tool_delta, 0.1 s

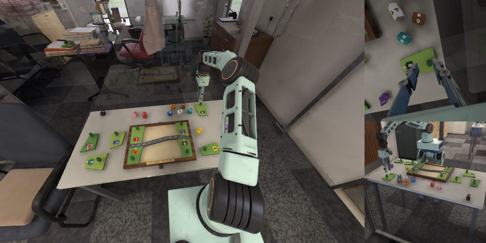R 127 589 713, 0 100 -1, -14 1 99, 38. Base. Camera 1412, 0 77 64, 100 0 0

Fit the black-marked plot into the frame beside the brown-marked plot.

R512508500499500500500 B500500500
